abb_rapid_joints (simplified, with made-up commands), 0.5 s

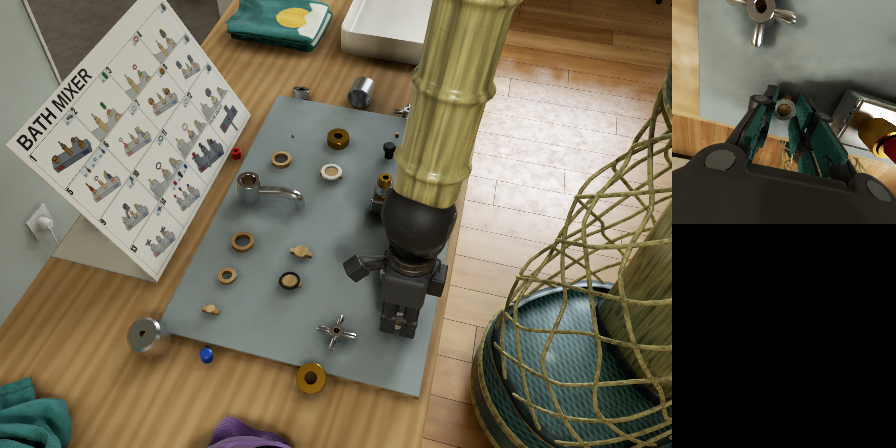R joints 119 -20 16 104 -22 -14 78, 624 66 38, 0 0 -100, -53 -85 0, 24. Torso joints 816. Camera 845 462 797, -18 -60 -78, -96 29 0
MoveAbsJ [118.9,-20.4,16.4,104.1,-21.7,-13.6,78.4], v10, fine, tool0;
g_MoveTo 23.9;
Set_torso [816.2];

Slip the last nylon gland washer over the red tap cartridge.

MoveAbsJ [119.8,-20.2,16.8,104.7,-21.5,-13.9,78.3], v10, fine, tool0;
g_MoveTo 0.0;
